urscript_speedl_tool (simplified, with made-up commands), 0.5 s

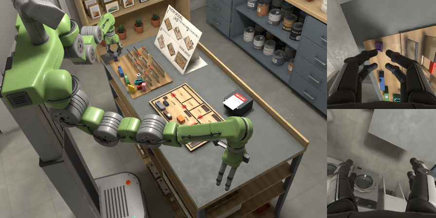R 163 1054 640, 0 100 0, 61 0 79, 126, tips 18 -74 147, 18 74 147, -18 74 147, -18 -74 147. L -453 1271 1740, 0 100 0, 97 0 24, 17, tips 19 17 146, 18 -16 146, -18 -17 146, -18 17 147. Base. Camera 1353, -7 73 68, 100 10 0

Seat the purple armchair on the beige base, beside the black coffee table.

right: speedl(in_tool([0.000, 0.000, 0.000, 0.00, 0.00, 0.00]), a=5)
right: rq_move(0)
right: set_thumb([0.000, 0.000, 0.000])
right: set_index([0.000, 0.000, 0.000])
right: set_middle([0.000, 0.000, 0.000])
right: set_ring([0.000, 0.000, 0.000])
left: speedl(in_tool([0.002, -0.001, 0.073, 0.00, 0.00, 0.00]), a=5)
left: rq_move(220)
left: set_thumb([0.000, 0.000, 0.000])
left: set_index([0.000, 0.000, 0.000])
left: set_middle([0.000, 0.000, 0.000])
left: set_ring([0.000, 0.000, 0.000])
set_base([0.000, 0.000, 0.000])
